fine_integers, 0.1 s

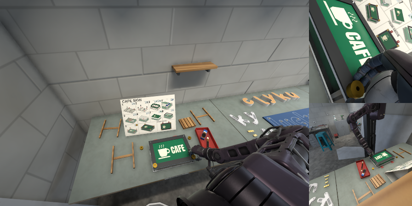R 256 -392 895, 1 0 -100, 97 25 1, 27, tips 13 19 104, 20 59 105, 5 58 106, -9 36 47, -18 35 43. Base. Head -28 42. Camera 124 -43 1605, 66 -34 -67, -47 -89 0
25593,-39187,89501,19166,24845,75,2745,1263,1869,10440,2017,5902,10543,528,5845,10583,-889,3588,4715,-1844,3474,4324,0,0,0,-4841,7325

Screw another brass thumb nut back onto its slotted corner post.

25644,-39081,89532,16909,26445,112,2692,1238,1896,10438,2000,5898,10540,525,5923,10579,-840,3441,4906,-1729,3276,4484,3,-4,0,-4833,7328
